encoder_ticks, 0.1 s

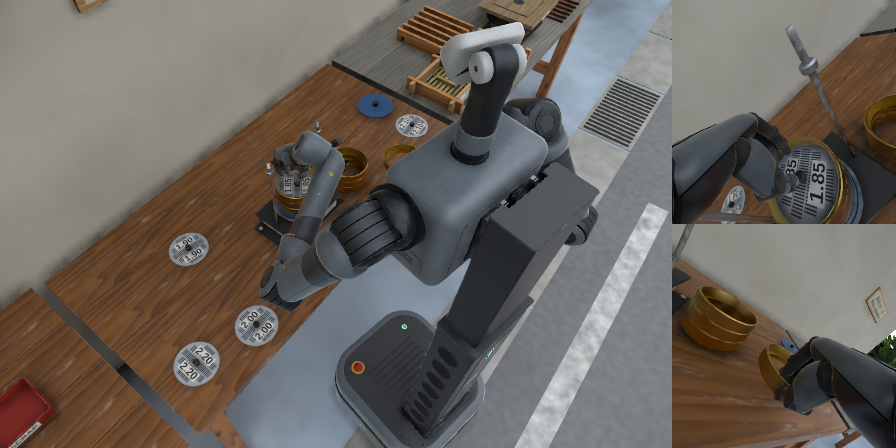R joints -41 17 -18 109 -63 -28 82, 374 -288 76, 35 -14 -93, 88 -30 37, 0, tips 17 40 123, 24 55 125, 6 53 124, -14 59 121. L joints 22 27 -50 111 2 -82 61, 530 47 201, 1 -2 -100, -100 -1 -1, 28, tips 16 -25 124, 26 -69 125, 6 -69 125, -15 -69 121. Torso joints 733. Base. Camera -253 583 1274, 43 -38 -82, -66 -75 0
1582,2240,1846,3290,1328,1729,2979,0,17,40,123,24,55,125,6,53,124,-14,59,121,2299,2356,1481,3315,2074,1113,2743,28,16,-25,124,26,-69,125,6,-69,125,-15,-69,121,733,0,0,2048

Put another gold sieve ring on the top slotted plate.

1562,2199,1780,3361,1311,1642,2925,0,22,73,105,22,32,113,6,43,118,-14,54,119,2343,2357,1536,3312,2125,1072,2716,28,16,-25,124,26,-69,125,6,-69,125,-14,-69,121,734,0,0,2048
